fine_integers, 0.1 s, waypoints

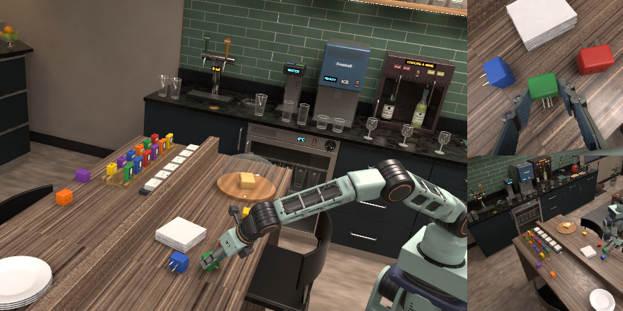R 584 -491 36, -2 -57 -82, -100 5 -1, 47. Base. Camera 1428 209 842, -72 -58 -39, -66 74 12
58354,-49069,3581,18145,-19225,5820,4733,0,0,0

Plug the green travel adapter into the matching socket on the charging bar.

58348,-49066,3659,18154,-19224,5816,3762,18,-17,2
